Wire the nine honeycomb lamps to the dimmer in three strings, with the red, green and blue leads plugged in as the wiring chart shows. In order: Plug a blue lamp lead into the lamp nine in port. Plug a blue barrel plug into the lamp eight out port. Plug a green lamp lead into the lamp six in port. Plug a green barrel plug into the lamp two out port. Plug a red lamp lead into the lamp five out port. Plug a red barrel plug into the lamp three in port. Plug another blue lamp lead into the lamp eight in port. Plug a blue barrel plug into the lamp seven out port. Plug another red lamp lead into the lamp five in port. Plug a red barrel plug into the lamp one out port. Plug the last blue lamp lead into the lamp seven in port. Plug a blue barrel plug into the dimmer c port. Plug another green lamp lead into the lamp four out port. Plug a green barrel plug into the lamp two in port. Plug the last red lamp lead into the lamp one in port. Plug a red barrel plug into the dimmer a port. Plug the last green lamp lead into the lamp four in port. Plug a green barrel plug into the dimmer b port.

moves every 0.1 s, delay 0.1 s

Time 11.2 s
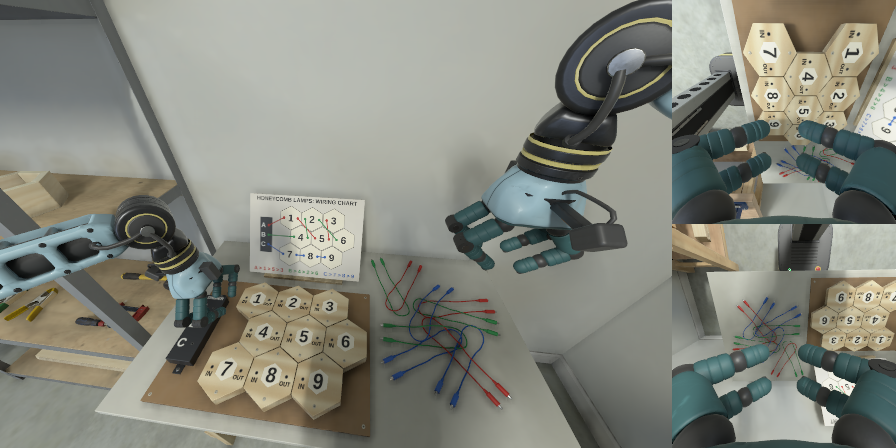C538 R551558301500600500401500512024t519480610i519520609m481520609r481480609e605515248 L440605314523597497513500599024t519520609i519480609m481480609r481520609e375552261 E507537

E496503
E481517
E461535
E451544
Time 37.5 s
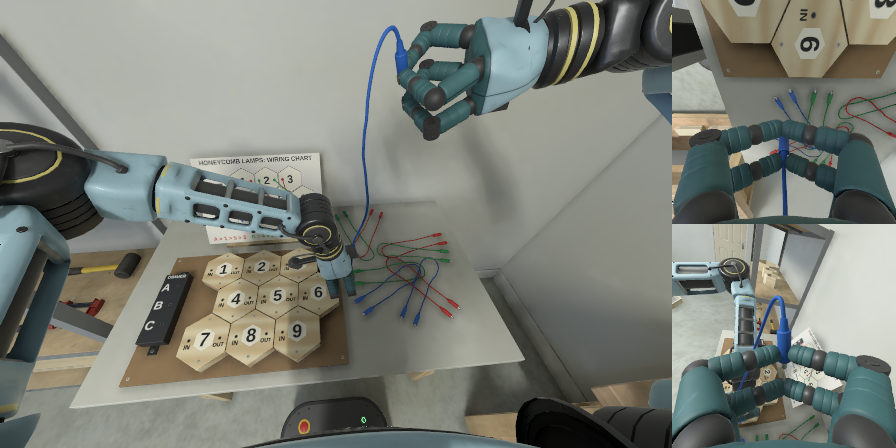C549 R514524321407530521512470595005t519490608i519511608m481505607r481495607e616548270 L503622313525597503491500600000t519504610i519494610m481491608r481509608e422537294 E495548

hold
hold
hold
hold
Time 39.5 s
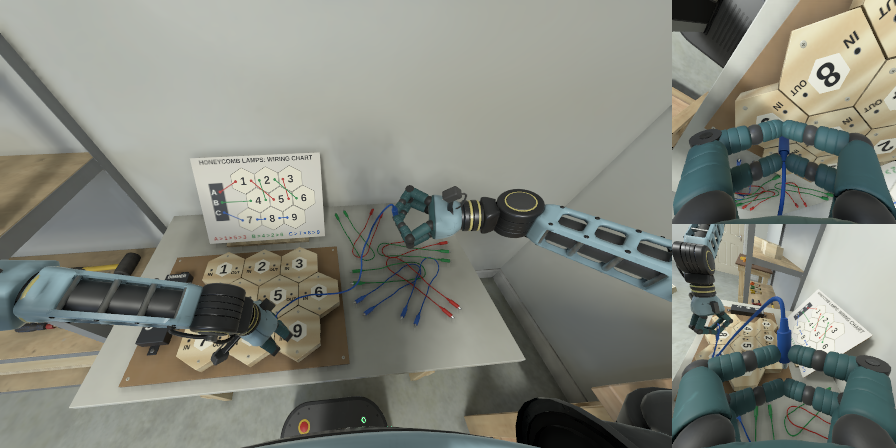C549 R527595332406528522513471595005t519490608i519511608m481505607r481495607e621563259 L460644292515598516425500566000t519504610i519494610m481491608r481509608e384558271 E495548

R494573502e487537514
R492561501e487538509
R493545499e489532504
R495525499e493520501
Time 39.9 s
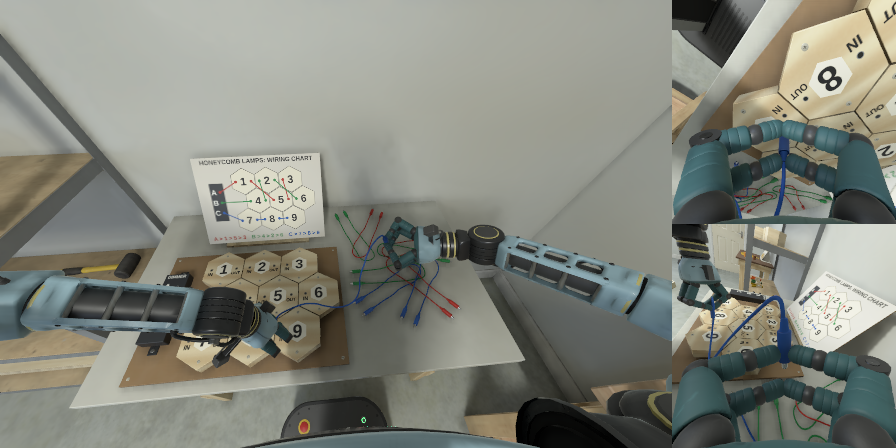C549 R526619333406528521513471595005t519490608i519511608m481505607r481495607e617575263 L460645292515598517424500565000t519504610i519494610m481491608r481509608e384559270 E495548

hold
R499503498
hold
L500500499
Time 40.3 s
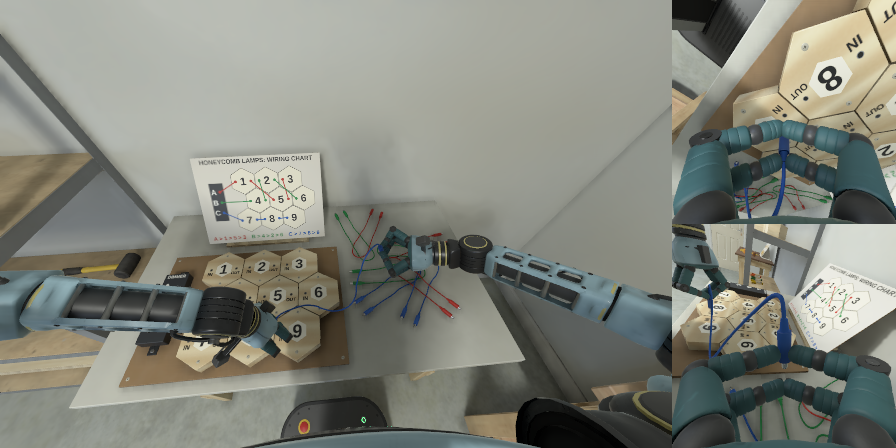C549 R525623333406528522513471595005t519490608i519511608m481505607r481495607e616577263 L460645292515598517424500565000t519504610i519494610m481491608r481509608e384559270 E495548

hold
hold
hold
hold
L500506500502499498500
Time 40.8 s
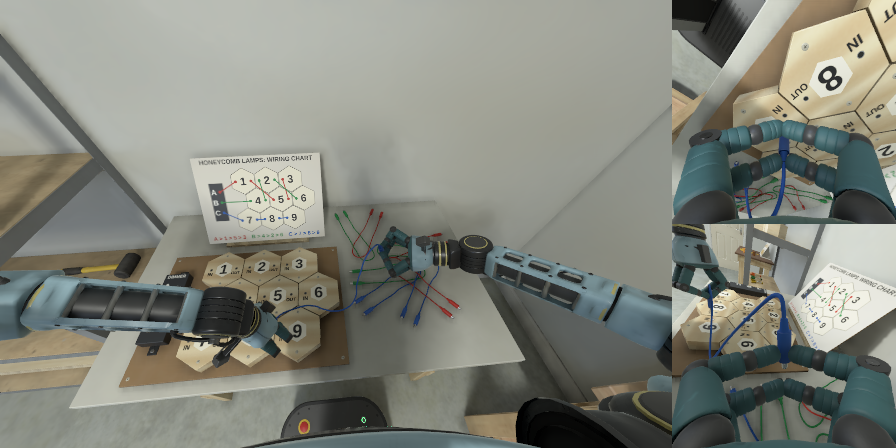C549 R525623333407528522513471595005t519490608i519511608m481505607r481495607e616577263 L460645292515598517424500565000t519504610i519494610m481491608r481509608e384559270 E495548

L500513500503499497500
L500517500e498515495
Rt500507495 L499517499e500516496
L499513499e500512497
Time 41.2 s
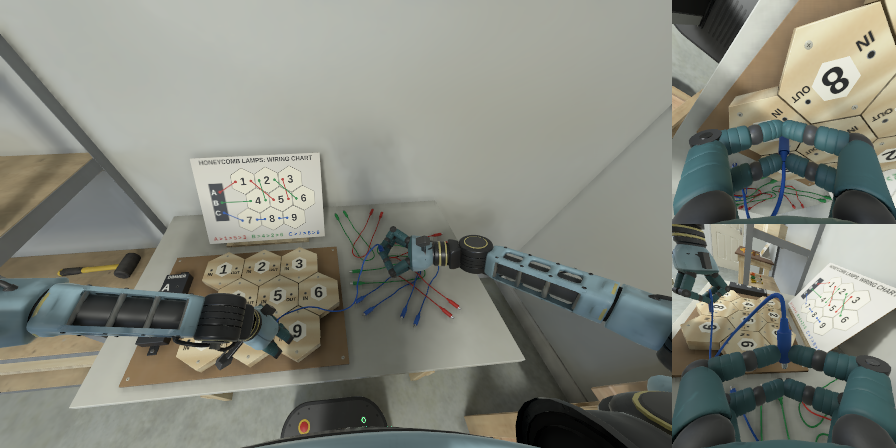C549 R525623333407528522513471595005t519490608i519511608m481505607r481495607e616577263 L460649292517597519424501565000t519504610i519494610m481491608r481509608e383562269 E495548

L500509499
L500507500
L500506499
L500505499
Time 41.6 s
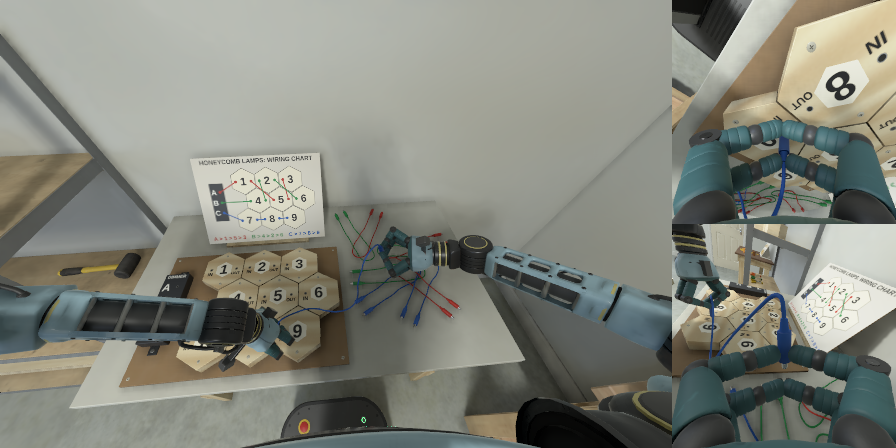C549 R525623333407528522513471595005t519490608i519511608m481505607r481495607e616577263 L460653292517597519424500565000t519504610i519494610m481491608r481509608e384566269 E495548

L500506499
L500508499
L499510499
L499512499m500506496
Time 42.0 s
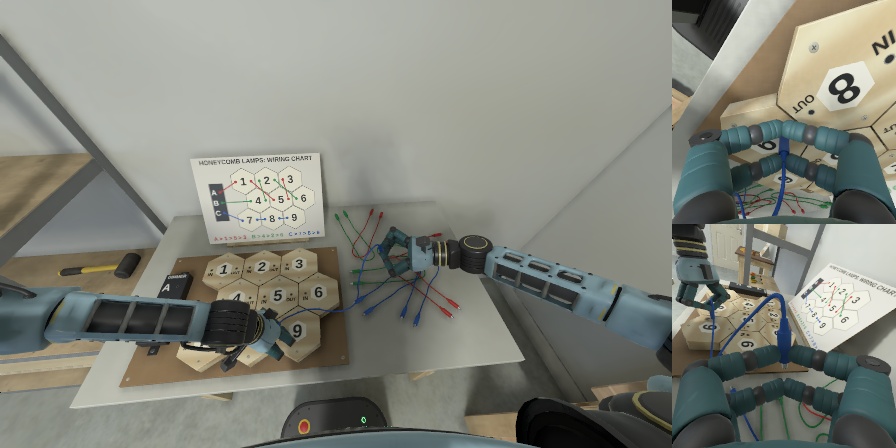C549 R525623333407528522513471595005t519490608i519511608m481505607r481495607e616577263 L460654292517597519424500565000t519504610i519494610m481492608r481509608e384566269 E495548

L499513499
L500512499
Lt500496497i500507495m500503500r500497500
L499506498i500506496
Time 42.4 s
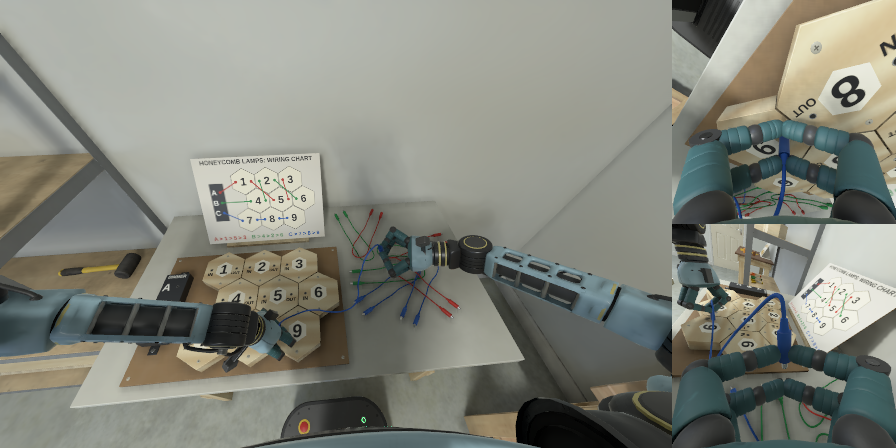C549 R525623333406528522513470595005t519490608i519511608m481505607r481495607e615577264 L460656293517596520424500565000t519504610i519494610m481492605r481509605e384568270 E495548

L499501498
L499497498
L499495498
R499499499 L499495498i500507495
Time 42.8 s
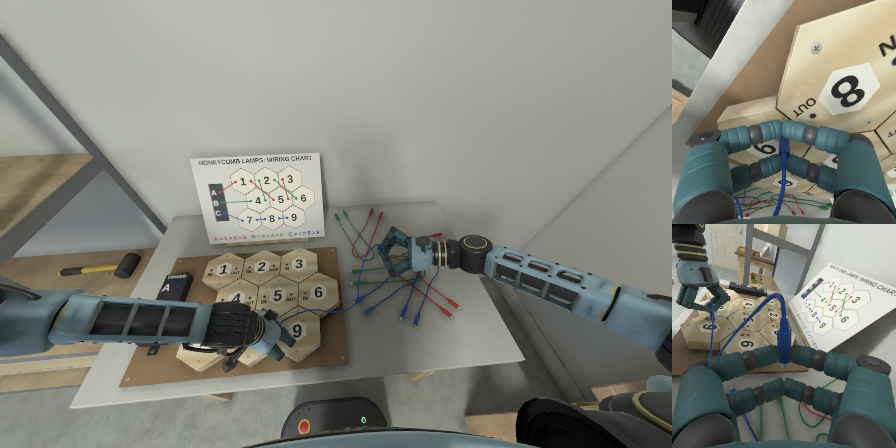C549 R525623333407528522513471595005t519490608i519511608m481505607r481495607e616577263 L460655292517597519424500565000t519504610i519493611m481491608r481509608e384567269 E495548

Lt500495497i500508495m500504498r500495498
Li500508494m500505497
Lt500494496i500509494m500506496r500494496
Li500509493
Lm500506495r500493495
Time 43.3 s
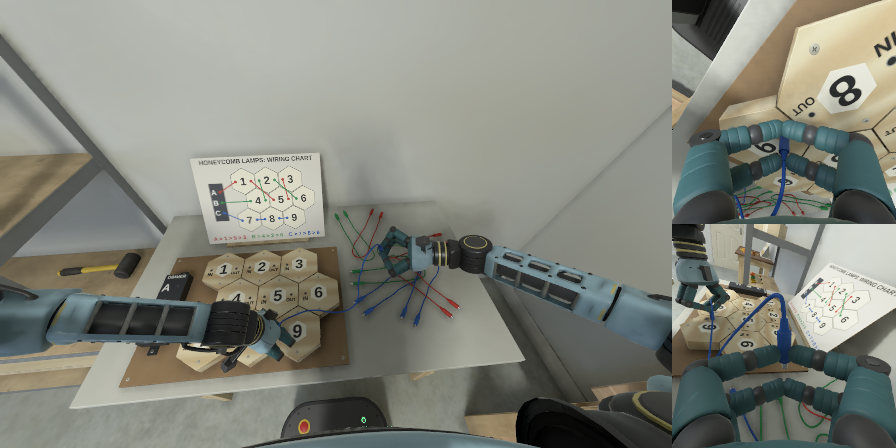C549 R525623333407528522513471595005t519490608i519511608m481505607r481495607e616577263 L460655292517597519424501565000t519504610i519493610m481491609r481509609e384567269 E495548

Li500510493
L500499499501501500500t500496496i500508494m500505496r500495496
Lt500504498i500499496m500498498r500502498
Lt500512499i500490498m500491500r500509500
Lt500514500i500487499m500489500r500511500
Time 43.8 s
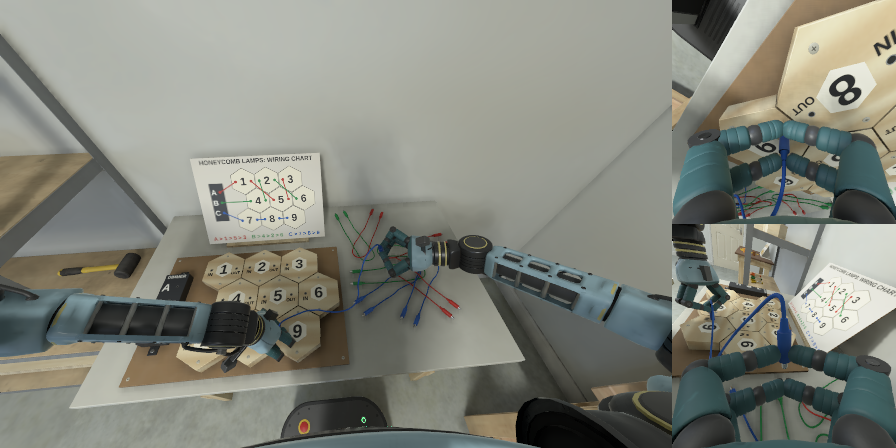C549 R525623333407528522513471595005t519490608i519511608m481505607r481495607e616577263 L460655292517597519424500565000t519507609i519493609m481490608r481510608e384567269 E495548

L499499499t500511501m500491501r500509501
L499499500
L499496500r500502500
L500491499e500493502
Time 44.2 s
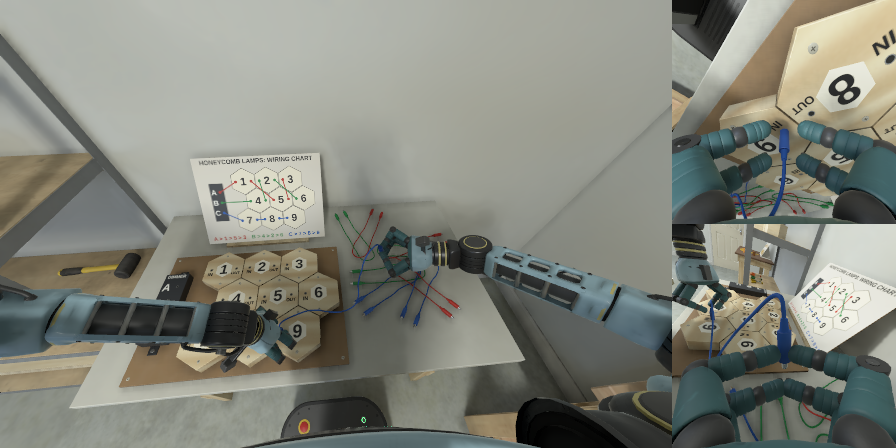C549 R525623333406528522513471595005t519490608i519511608m481505607r481495607e616577263 L460655292517597520424500565022t519519609i519481609m481480609r481520609e384567269 E495548

L500482499
L500469499
L504455501501502498500
L511443506504505496500e491474493
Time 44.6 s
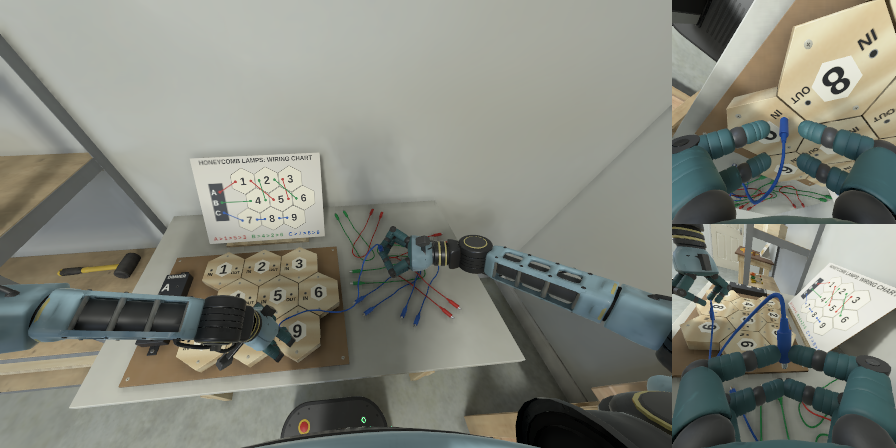C549 R525623333406528522513471595005t519490608i519511608m481505607r481495607e616577263 L460647292517597520424500565023t519520609i519480609m481480609r481520609e383564268 E495548

L521438513506507493500e498472500
L532439521507507493500e507475513
L542444527506507492500e517477523
L549449531506507493500
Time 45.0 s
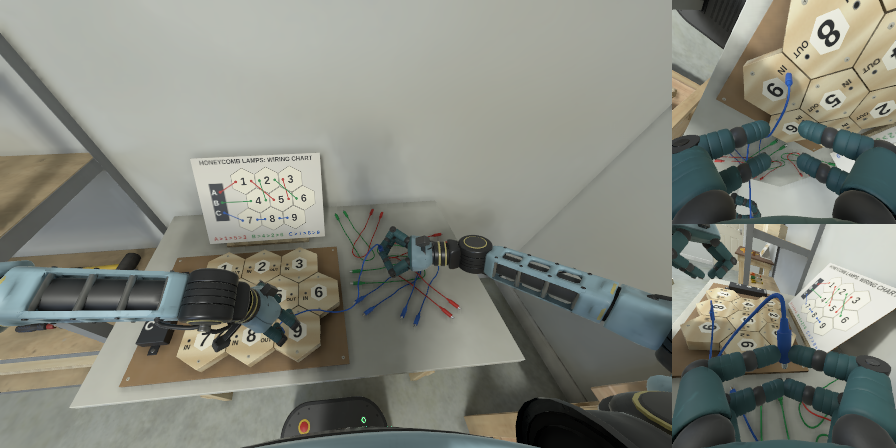C549 R525623333406528522513471595005t519490608i519511608m481505607r481495607e616577263 L468628297525594524429501570023t519520609i519480609m481480609r481520609e382556268 E495548

L554454533506507493500
L556459534507506493500
L559464534507506493500e540488534
L561468534507506492500e545490532
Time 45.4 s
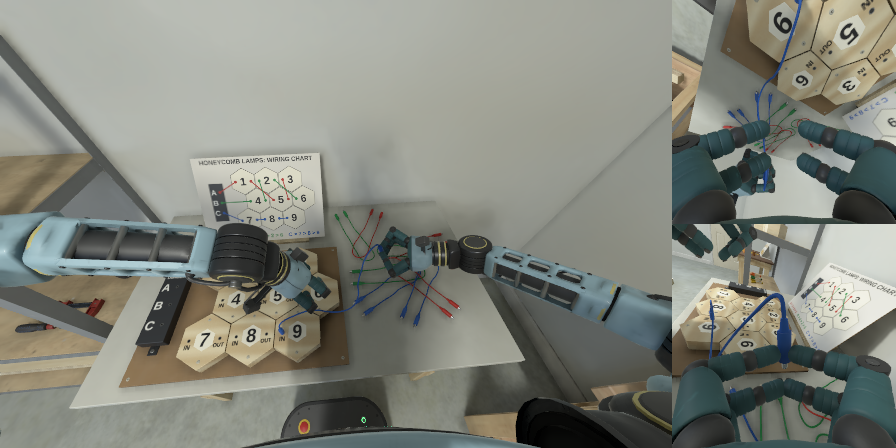C549 R525624333407528522513471595005t519490608i519511608m481505607r481495607e616577263 L488611310535589529435501576023t519520609i519480609m481480609r481520609e395549282 E495548

L564474534508506492500
L566480533509506491500
L561489528509506492500
Rt500508494i500489493 L549496520508506493500
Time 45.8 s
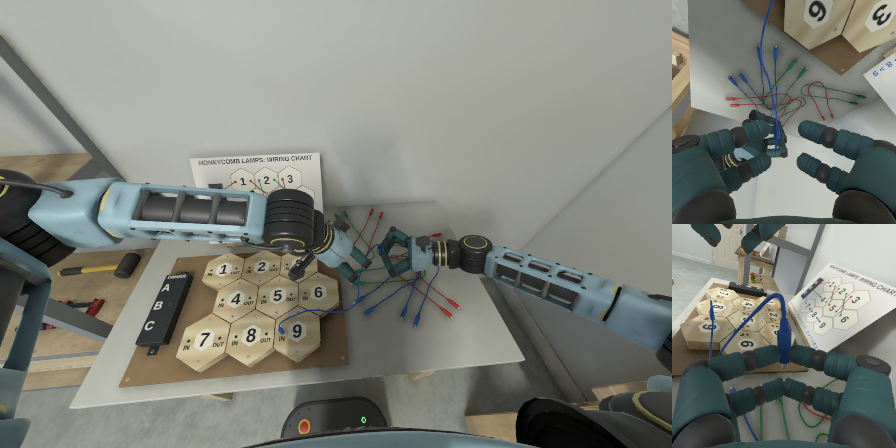C549 R525623333407528522513471595005t519490608i519511608m481505607r481495607e616577263 L510604321544584533441499581023t519520609i519480609m481480609r481520609e411547291 E495548

L532501511506504495500
L516502505
Le505501502
hold
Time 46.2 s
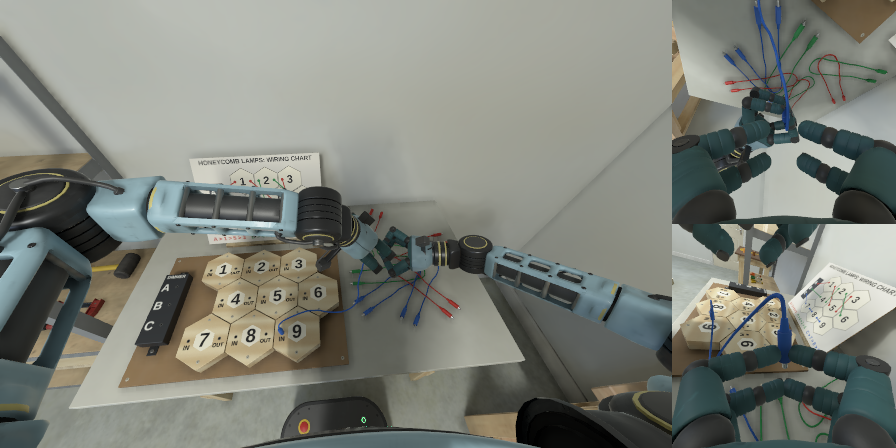C549 R525623333406528522513471595005t519490608i519511608m481505607r481495607e615577263 L518604325548580535444498583023t519520609i519480609m481480609r481520609e416549294 E495548

hold
hold
hold
L501507501500500499500
L503514503
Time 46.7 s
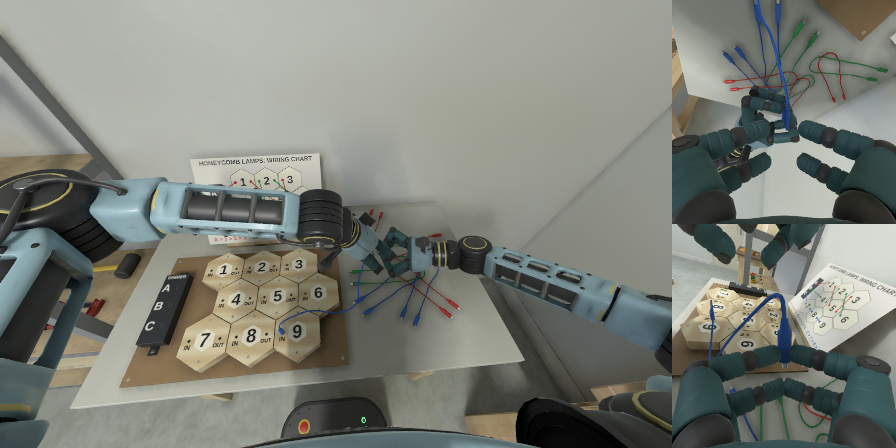C549 R525624333406528522513471595005t519490608i519511608m481505607r481495607e615577263 L519605325549580536444498583023t519520609i519480609m481480609r481520609e417550294 E495548

L506522506
L508526507500500499500
L507525506
L505520504
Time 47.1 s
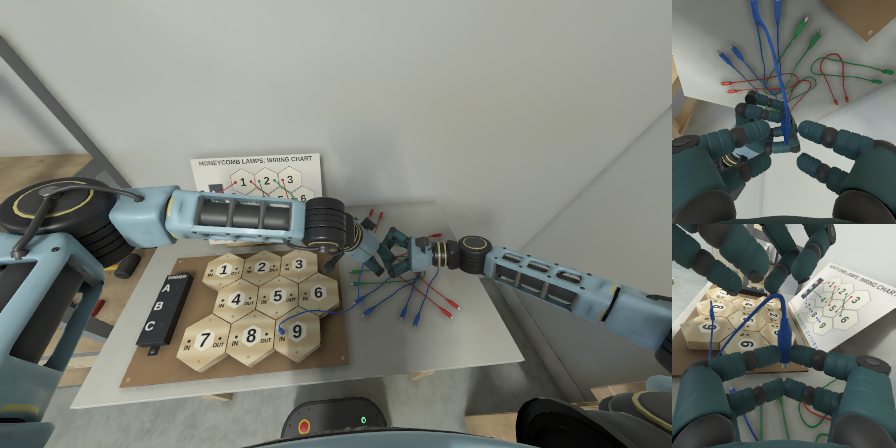C549 R525624333407528522513471595005t519490608i519511608m481505607r481495607e615577263 L521612327550579535444499583023t519520609i519480609m481480609r481520609e420555295 E495548

L503513502501500499500
L501507501
Le503498501
hold
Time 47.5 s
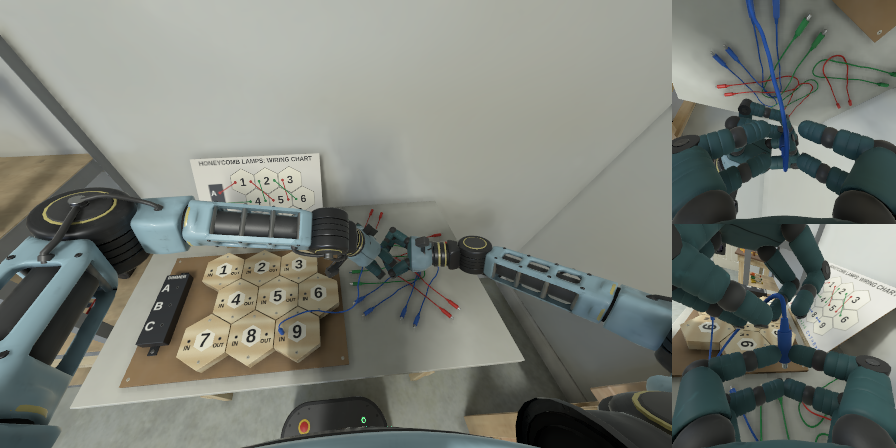C549 R525624333406528522513471595005t519490608i519511608m481505607r481495607e615577263 L522617328550579536444499583023t519520609i519480609m481480609r481520609e421557295 E495548

hold
hold
L499499499
hold
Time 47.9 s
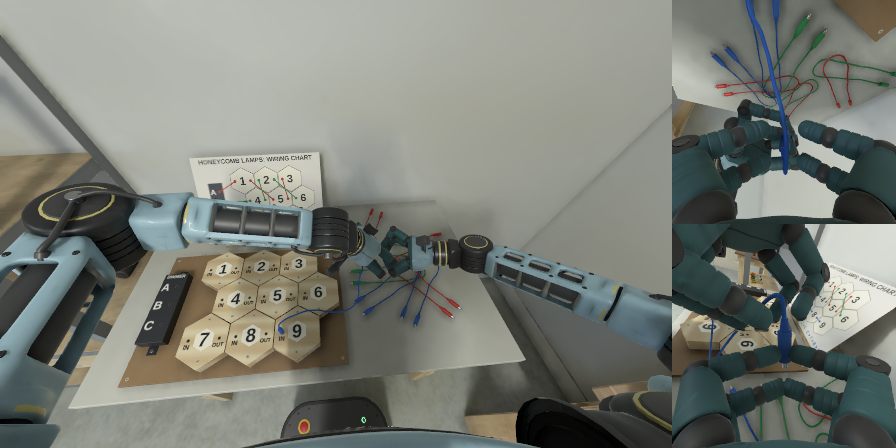C549 R525623333406528522513471595005t519490608i519511608m481505607r481495607e616577263 L523616328550579536444498583023t519520609i519480609m481480609r481520609e421555295 E495548

hold
L500501500t500495500i500505500m500505500r500495500
L500502500499500500500
L500502500t500495500i500505500m500505500r500495500
Lt500495500i500505500m500505500r500495500
Lt500495500i500505500m500505500r500495500
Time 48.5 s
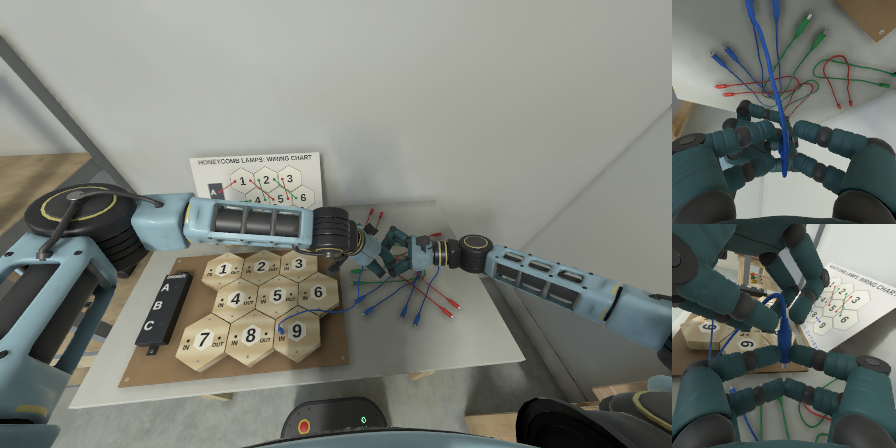C549 R525623333406528522513471595005t519490608i519511608m481505607r481495607e616577263 L523617329550579535444499583014t519515609i519485609m481484609r481516609e422556295 E495548

Lt500495500i500505500m500505500r500495500
Lt500495500i500505500m500505500r500495500
Lt500495500i500505500m500505500r500495500
Lt500495500i500505500m500501500r500497500
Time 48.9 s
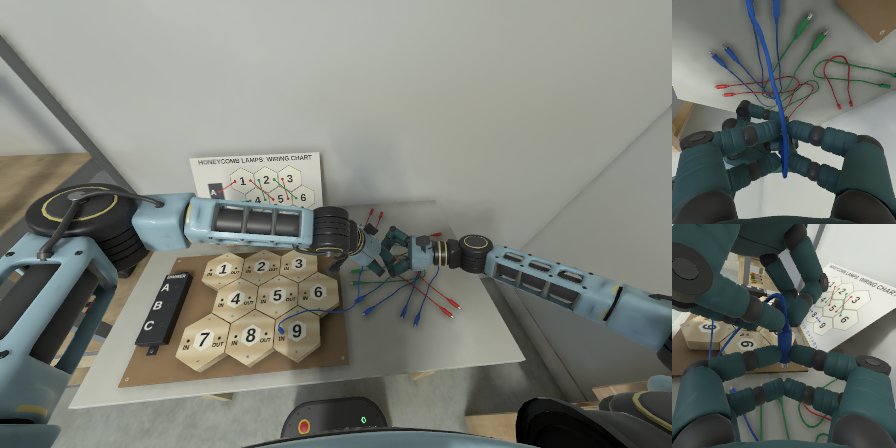C549 R525623333406528522513471595005t519490608i519511608m481505607r481495607e616577263 L523617329550579535444499583002t519509609i519490609m481490609r481510609e422556295 E495548

L499500499t500495500i500505501m500499500r500501500
Lt500494499i500505500
Li500506499m500500499
Lt500498498i500503498m500501499r500499499
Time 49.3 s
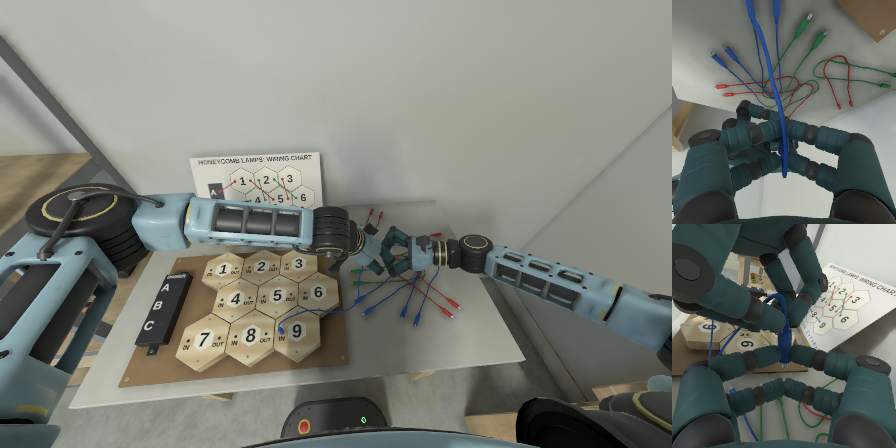C549 R525623333406528522513471595005t519490608i519511608m481505607r481495607e616577263 L523617329550579535444499583000t519504611i519493611m481490610r481510609e422556295 E495548

Rt500507495i500488491 Lt500497496i500505495m500504498r500496498
Lt500495495i500508493m500506496r500494496
Lt500497497i500505496m500503498r500497498
R499499499499498499500t500504498i500494496m500495497r500505497 Lt500495496i500507495m500505497r500495497
R499499499497494498500t500501500i500501500m500499500r500499500 Lt500494495i500509493m500507495r500493495
R500499499497492498500t500498500i500502500m500502500r500498500
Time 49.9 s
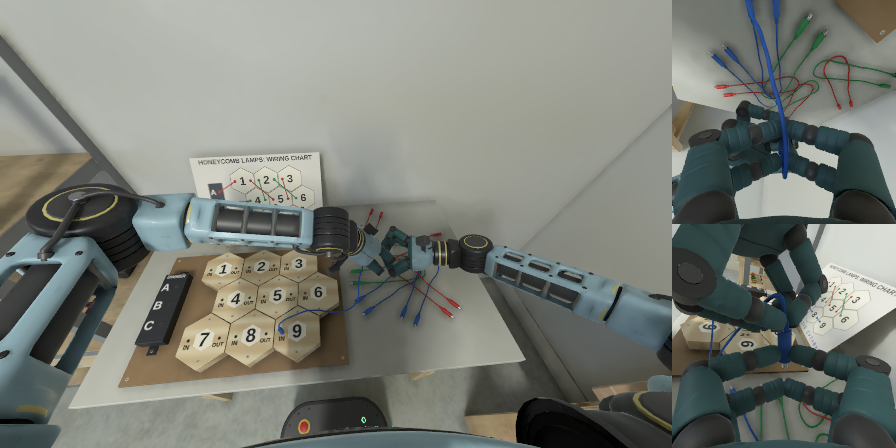C549 R524623333406529520512471595006t519490608i519512608m481505607r481494607e615577264 L523617329550579535444499583000t519504610i519493610m481491609r481509609e422556295 E495548

R500500499498494498500t500496499i500504499m500504499r500496499e496503505
Rt500490500i500509500m500512500r500489500
Rt500490500i500509500m500512501r500489501
R499499498t500495501i500504501
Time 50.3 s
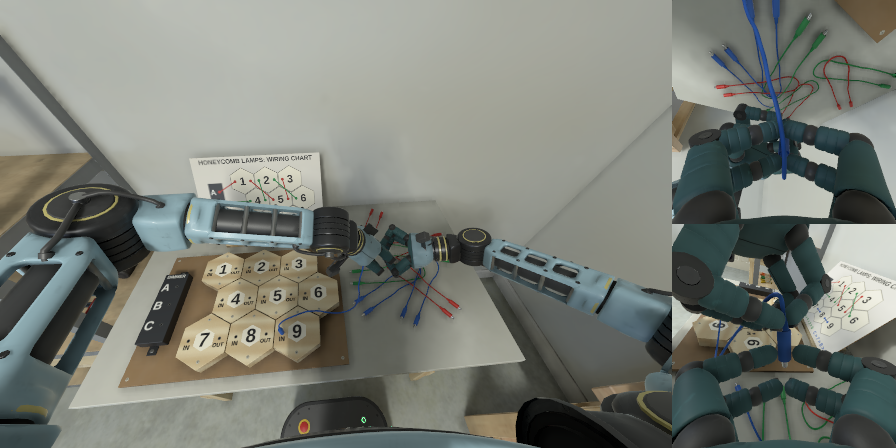C549 R525623332406531514505473596015t519485608i519517608m481510607r481489607e614577265 L523617329550579535444499583000t519504610i519494610m481491608r481509608e422556295 E495548

Rm500505501r500495501
hold
Ri500499500
hold
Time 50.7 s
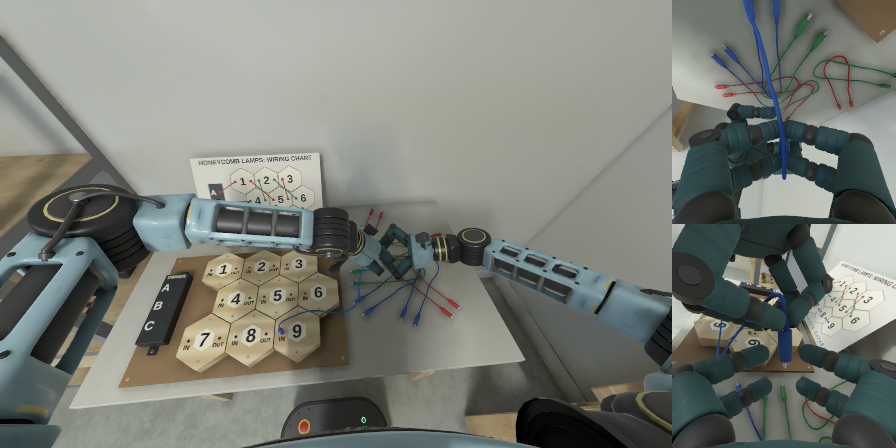C549 R525623332406531513505473596024t519480609i519520609m481520609r481480609e614578265 L523617329550579535444499583000t519504610i519494610m481491608r481509608e422556295 E495548

hold
R506497498 L490498496498498502500
R514494497e504500491 L479496492496497503500
R527490495e508496484 L462495484494496505500
R538489495499500499500e510491482 L448495477493495506500
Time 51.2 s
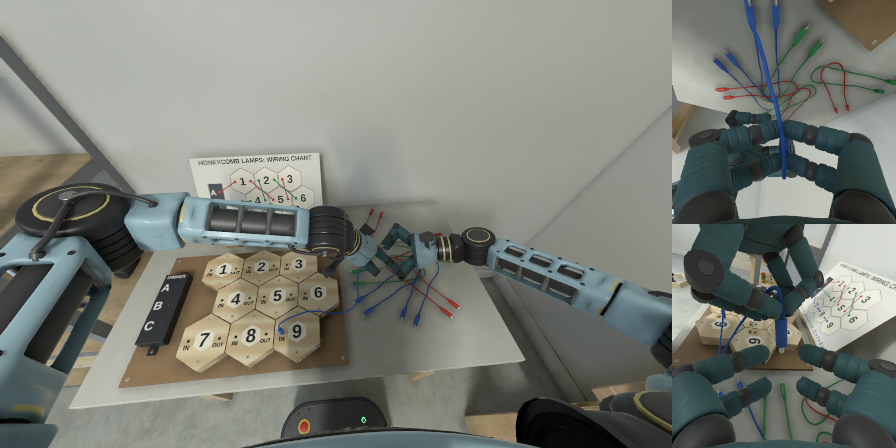C549 R529622332406531514505473596024t519480609i519520609m481520609r481480609e616577262 L517616327547582534441500581000t519504610i519494610m481491608r481509608e418554294 E495548

R554497504497501492500e509485489 L439498470493495507500
R566508515494501485500e505486498 L436500467493495507500
R574517524492502479500e501490507 L435503465493495507500
R577522528490503475500 L435506465493495506500
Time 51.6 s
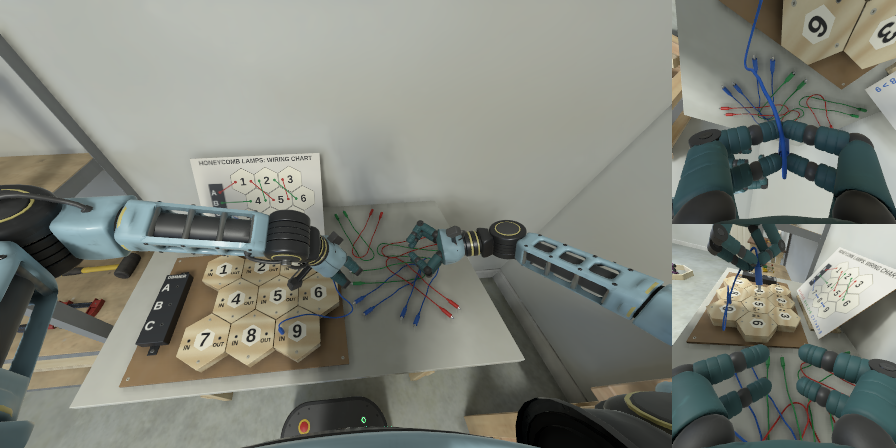C549 R546623335409541513503477597024t519480609i519520609m481520609r481480609e618573259 L499616319540586530437502578000t519504610i519494610m481491608r481509608e406552290 E495548

R577525529489505471500 L436509464493495506500
R576527528489506468500 L436511464493495506500
R574531527488507464500 L437515463493495507500e458503455
R571536526488509459500 L438520464494495507500e462505452
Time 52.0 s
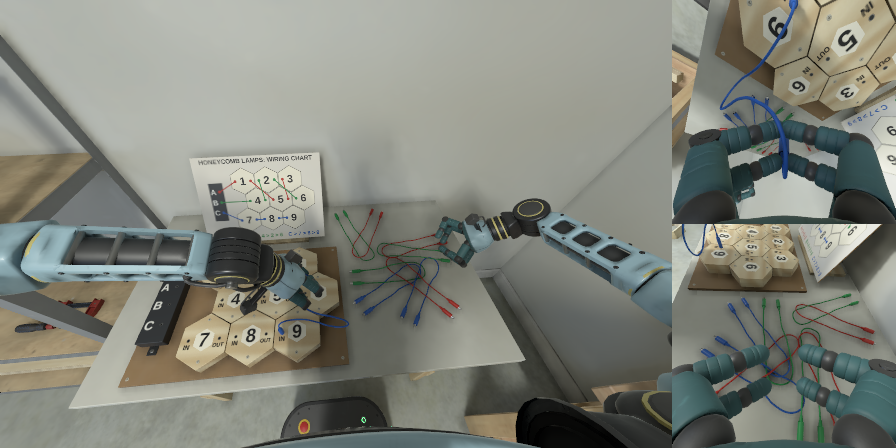C549 R572632344427568510502488599024t519480609i519520609m481520609r481480609e617572264 L478619307533591526433503574000t519504610i519494610m481491608r481509608e389551277 E495548

R565543525487512452500 L441527466494495507500e469509453
R556548523487514446500 L444535469493495507500e474511455
R539543517490513450500 L451544471493494508500e483514466
R522532512494510459500 L460550474493494508500e491514480
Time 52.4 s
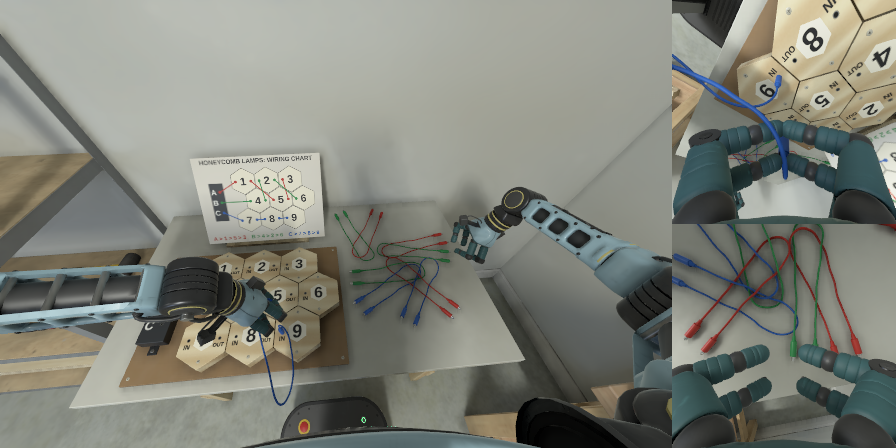C549 R596650352478598501514502599024t519480609i519520609m481520609r481480609e608574277 L457631296523595521427502569000t519504610i519494610m481491608r481509608e376555258 E495548

R510518506497506474500 L474547480494495507500e498514495
R504508503499503486500 L486537488496496505500
L494522494
L498510497499499502500
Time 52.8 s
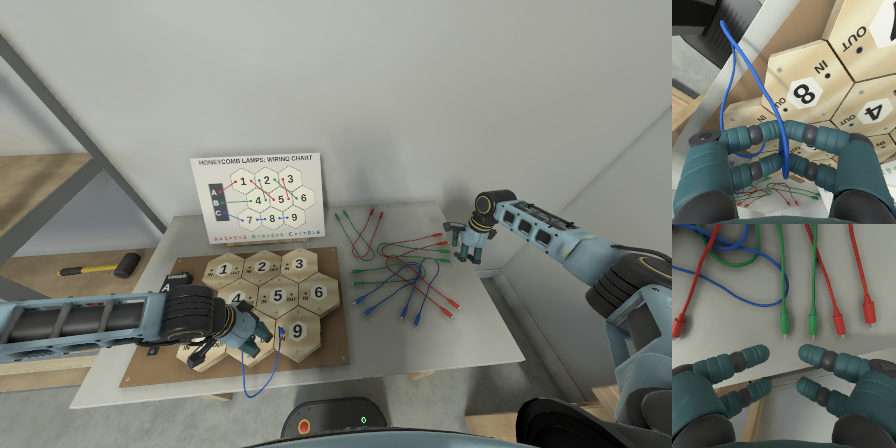C549 R599654354500600499519501598024t519480609i519520609m481520609r481480609e605575281 L450643291517597517424502565000t519504610i519494610m481491608r481509608e376559256 E495548

hold
R499499499
hold
L500500499
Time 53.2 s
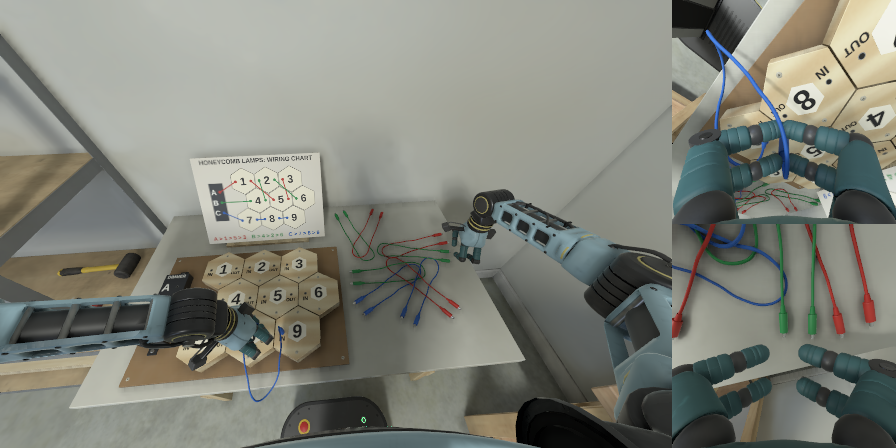C549 R599654354501600499519501598024t519480609i519520609m481520609r481480609e605575281 L450645291515597516424501565000t519504610i519494610m481491608r481509608e376560257 E495548

hold
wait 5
R499508498501498500500 L501506500
R499517498501497500500 L501512501
R499529498501496500500 L501516500
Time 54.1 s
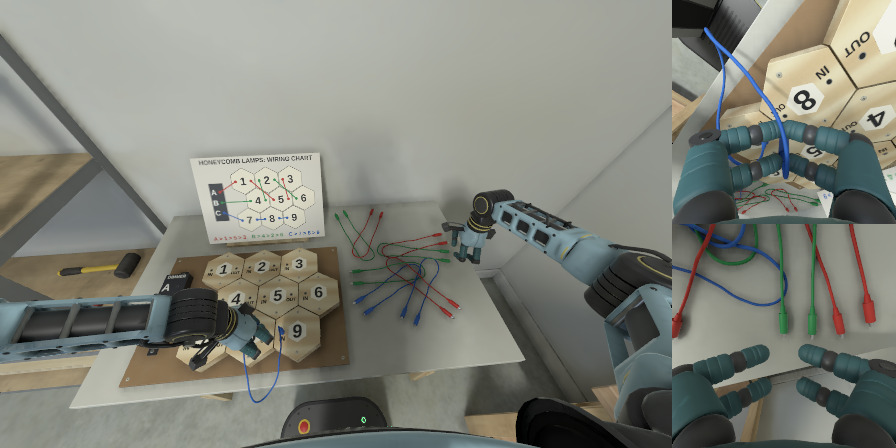C549 R599655354501600499519500598024t519480609i519520609m481520609r481480609e605576281 L450645291515597516424501565000t519504610i519494610m481491608r481509608e376560258 E495548

R499536499500496499500 L500516500
R499534499 L500513499
R499529498t500505500i500495500m500495500r500504500 L499510499
R500520498 L499507499
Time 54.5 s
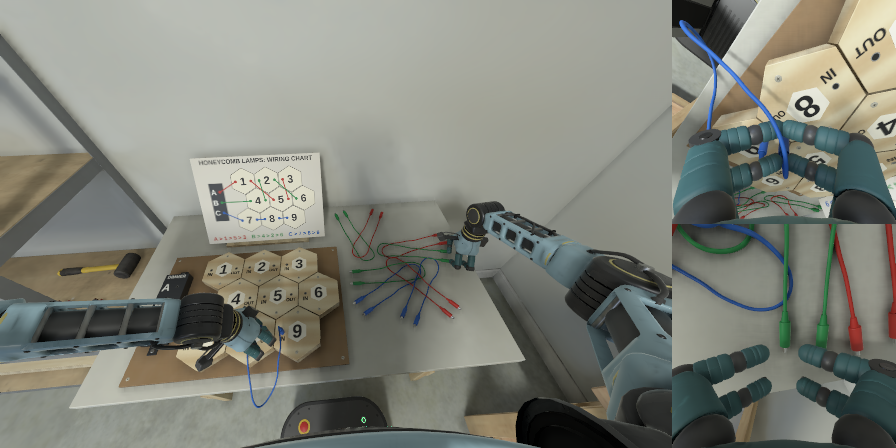C549 R599666354502600499515500599024t519480609i519520609m481520609r481480609e601580283 L450651291515597516424501565000t519504610i519494610m481491608r481509608e377562259 E495548

R500513498501500500500t500505500i500495500r500504500 L499506499
R500507499t500505500i500495500m500495500r500504500 L500505499
Rt500505500i500495500m500495500r500504500 L500506499
Rt500504501i500496501r500504501 L500508499
